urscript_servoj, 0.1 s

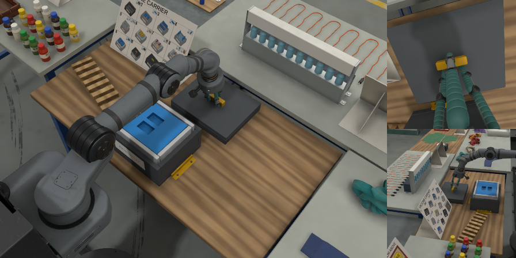R joints -16 15 83 36 -13 53 -44, 804 55 71, 28 2 -96, 48 -87 12, 39. Torso joints 815. Base. Camera -89 -569 1345, 45 38 -81, 65 -76 2
servoj([-0.2715, 0.2586, 1.4431, 0.6208, -0.2201, 0.9302, -0.7693])
rq_move(178)
set_torso([0.815])
set_base([0.000, 0.000, 0.0000])

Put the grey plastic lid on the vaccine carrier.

servoj([-0.2896, 0.2821, 1.4216, 0.6549, -0.2114, 0.9100, -0.7706])
rq_move(212)
set_base([0.000, 0.000, -0.0001])
